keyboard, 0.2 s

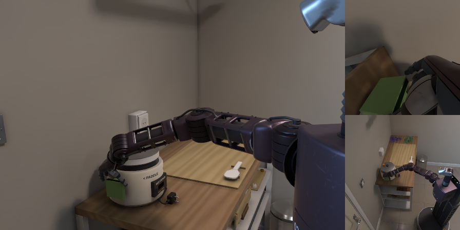R -224 463 980, 19 91 37, -89 0 45, 60, tips 13 -11 103, 13 89 104, 5 36 62, -8 34 55, -18 33 50. Base. Camera 588, -1 22 97, 100 3 0

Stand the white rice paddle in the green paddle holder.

> a2 r17 s17 k1 q1
